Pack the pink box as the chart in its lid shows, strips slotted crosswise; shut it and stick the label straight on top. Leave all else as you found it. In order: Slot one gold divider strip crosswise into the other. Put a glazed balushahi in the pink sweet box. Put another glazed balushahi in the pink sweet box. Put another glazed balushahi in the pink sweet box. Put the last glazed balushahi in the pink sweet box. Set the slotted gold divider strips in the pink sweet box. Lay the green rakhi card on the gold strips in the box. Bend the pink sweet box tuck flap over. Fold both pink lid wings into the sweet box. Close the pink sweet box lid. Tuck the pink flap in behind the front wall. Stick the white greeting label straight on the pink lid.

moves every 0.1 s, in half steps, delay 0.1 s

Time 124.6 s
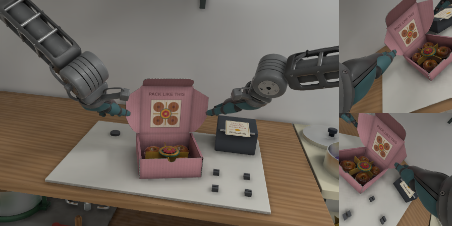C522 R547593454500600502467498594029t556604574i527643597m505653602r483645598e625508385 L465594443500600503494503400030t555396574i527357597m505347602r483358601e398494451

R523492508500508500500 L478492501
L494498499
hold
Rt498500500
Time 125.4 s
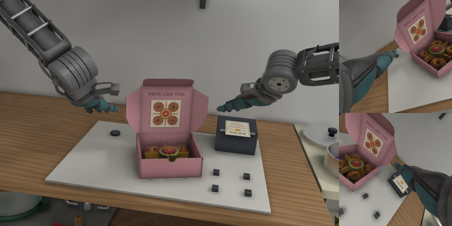C522 R553591455500600502473498596030t557603574i527643597m505653602r483645598e629506384 L460592443500600503500503400030t555396574i527357597m505347602r483358601e396491452

R482496564t500501500 L499494565
R478496563 L502494563499498502500
R476496538502500501500t499500500 L512496541
R474498510t500500501 L524498515
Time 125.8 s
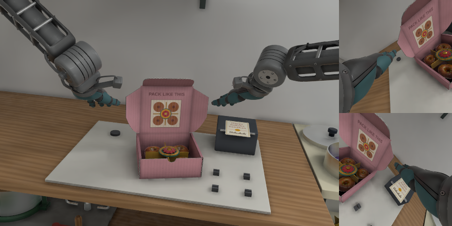C522 R549591466500600502473498596030t557604574i527643597m505653602r483645598e625511390 L460591454499600503500503400030t555396574i527357597m505347602r483358601e395489456

R472500485t499500500 L532500493
R474500475 L532502484
R474500475 L532502484
R474502475t498501500e486504492 L532500484500502500500t499499500
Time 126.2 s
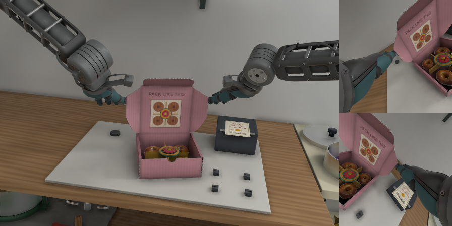C522 R544590466500600503473497596030t557603574i527643597m505653602r483645598e621513389 L465591454499600503501503400030t555396574i527357597m505347602r483358601e397492455

R477500487500492500500 L525498494502510501500
R483498499501482498500t501500500 L516498503500520500500t501500500
R491498509499470497500 L506498511500530500500
R498498514498462499500t502499500 L497498516499536502500
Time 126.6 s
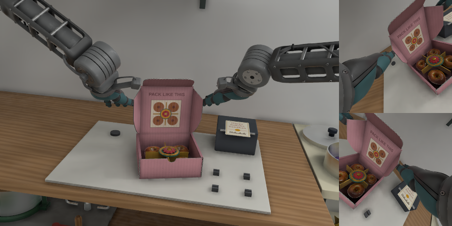C522 R540590463500600503468497595028t553605574i527643597m505653602r483645598e620514390 L470591453499600503494503400029t553395575i527357597m505347602r483358601e398494454

R504496520500460500500 L492496518499540502500r500501500
R502496521501460498500t503499500 L494496519500542500500r499497496
R499496522501460498500t506498499 L494496519500540500500t503501499
R498498523499460497500t507498499 L495498522501540503500t504501499
